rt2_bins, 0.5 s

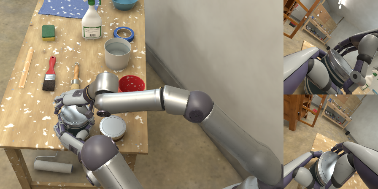R 649 155 143, 0 0 -100, 86 51 0, 106, tips 17 -20 131, 29 123 132, 6 124 133, -18 123 130. L 657 148 100, 74 -66 -16, -67 -75 -2, 106, tips 17 11 136, 29 -116 137, 6 -107 138, -17 -108 134. Camera 27 470 1108, 44 -47 -76, -63 -77 11

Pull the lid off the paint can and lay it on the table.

0 128 128 127 128 128 128 0 128 137 131 127 122 131 128 124 129 128 124 131 128 128 128 128 128 128 37 128 128 128 128 128 128 128 128 128 128 128 128
